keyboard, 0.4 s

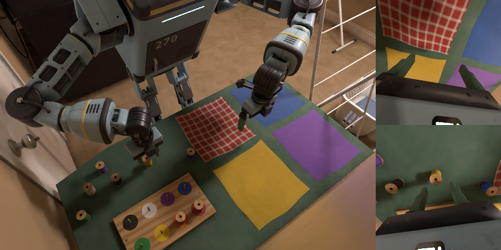R -138 774 411, 1 100 -1, 80 0 60, 54. L 240 721 537, 0 100 0, 82 0 57, 110. Base. Camera 1645, 0 81 58, 100 0 0

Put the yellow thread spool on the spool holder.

R> a8 f38 w8 x3
